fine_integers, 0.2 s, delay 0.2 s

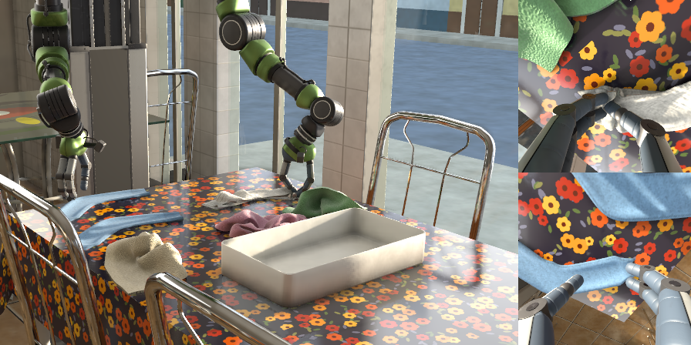R 291 -250 851, 3 0 -100, 67 -75 2, 59, tips 0 -39 145, 12 38 147, -12 38 147. L 459 314 799, 0 0 -100, -64 -77 0, 0, tips 0 9 145, 12 -3 146, -12 -3 147. Base. Camera 2038 -905 1391, -79 55 -26, 56 83 2
29142,-25041,85057,29241,11158,352,5935,0,-3875,14522,1151,3776,14695,-1152,3763,14678,45919,31421,79908,-29560,10611,21,0,0,875,14480,1151,-327,14632,-1152,-285,14687,0,0,0

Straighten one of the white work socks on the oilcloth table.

29160,-25021,85066,29239,11158,347,5905,0,-3882,14517,1152,3788,14701,-1151,3806,14730,45924,31568,80203,-29621,10488,-90,8133,0,5366,14341,1152,-4881,14508,-1152,-5191,14449,-11,4,1
